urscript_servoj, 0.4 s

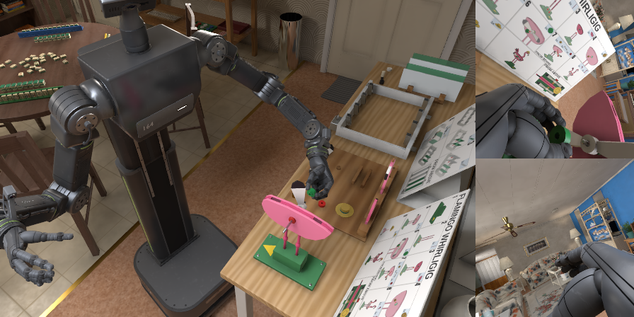R joints -15 15 66 131 -86 67 -155, 345 -409 385, 67 70 -24, 73 -58 35, 81, tips 13 -10 103, 18 89 104, 3 90 105, -11 90 102, -24 88 86. L joints 7 45 -16 103 91 -37 67, 522 185 213, 17 -99 -3, -81 -16 56, 17, tips 12 -23 105, 20 -52 105, 5 -53 105, -9 -36 47, -18 -35 43. Torso joints 826. Base. Camera 868 -386 981, -54 47 -70, 69 73 -4
servoj([-0.2561, 0.2532, 1.1552, 2.2902, -1.4956, 1.1618, -2.7128]) # right
rq_move(0) # right
set_thumb([0.013, -0.010, 0.103]) # right
set_index([0.018, 0.089, 0.104]) # right
set_middle([0.003, 0.090, 0.105]) # right
set_ring([-0.011, 0.090, 0.102]) # right
set_little([-0.024, 0.088, 0.086]) # right
servoj([0.1193, 0.7930, -0.2766, 1.7922, 1.5960, -0.6541, 1.1698]) # left
rq_move(201) # left
set_thumb([0.012, -0.023, 0.105]) # left
set_index([0.020, -0.052, 0.105]) # left
set_middle([0.005, -0.053, 0.105]) # left
set_ring([-0.009, -0.036, 0.047]) # left
set_little([-0.018, -0.035, 0.043]) # left
set_torso([0.826])
set_base([0.000, 0.000, 0.0000])

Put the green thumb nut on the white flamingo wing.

servoj([-0.2566, 0.2525, 1.1563, 2.2913, -1.4946, 1.1621, -2.7128]) # right
servoj([0.1523, 0.7522, -0.3280, 1.8131, 1.4986, -0.6142, 1.3097]) # left
rq_move(248) # left
set_thumb([0.012, -0.035, 0.102]) # left
set_index([0.019, -0.047, 0.103]) # left
set_middle([0.005, -0.045, 0.102]) # left
set_ring([-0.009, -0.035, 0.047]) # left
